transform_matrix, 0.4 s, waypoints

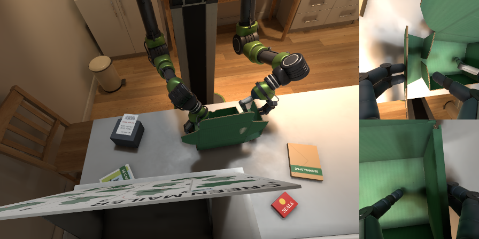R 535 -34 17, 34 -4 -94, 8 -99 7, 62, tips 0 -40 139, 12 39 140, -12 39 140. L 504 198 108, 20 -24 -95, 5 -97 25, 48, tips 0 33 129, 12 -32 131, -12 -33 131. Base. Camera 965 -42 806, -55 -9 -83, 3 99 -12
right matrix: 0.937 0.083 0.339 0.535 0.101 -0.994 -0.038 -0.034 0.334 0.070 -0.940 0.017; gripper: 0.062; thumb: 0.000 -0.040 0.139; index: 0.012 0.039 0.140; middle: -0.012 0.039 0.140
left matrix: 0.978 0.049 0.203 0.504 0.098 -0.966 -0.240 0.198 0.184 0.255 -0.949 0.108; gripper: 0.048; thumb: 0.000 0.033 0.129; index: 0.012 -0.032 0.131; middle: -0.012 -0.033 0.131
base: 0.000 0.000 0.000

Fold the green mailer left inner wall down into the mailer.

right matrix: 0.940 0.079 0.333 0.535 0.107 -0.992 -0.068 -0.033 0.325 0.100 -0.940 0.006; gripper: 0.078; thumb: 0.000 -0.056 0.141; middle: -0.012 0.040 0.140
left matrix: 0.956 0.006 0.292 0.510 0.100 -0.946 -0.310 0.132 0.274 0.326 -0.905 0.138; gripper: 0.047; index: 0.012 -0.032 0.130; middle: -0.012 -0.032 0.130
